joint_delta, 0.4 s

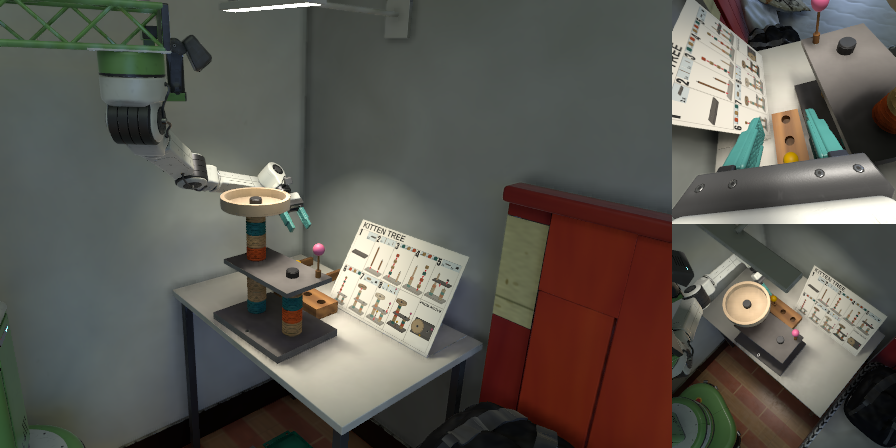R joints -69 58 77 42 -109 -88 -72, 822 254 1006, 22 -75 -63, -96 -28 0, 56. Torso joints 594. Base. Camera 300 -1257 1541, 38 87 -31, 92 -39 4

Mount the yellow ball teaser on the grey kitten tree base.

R426408470517514602471500 B500500500
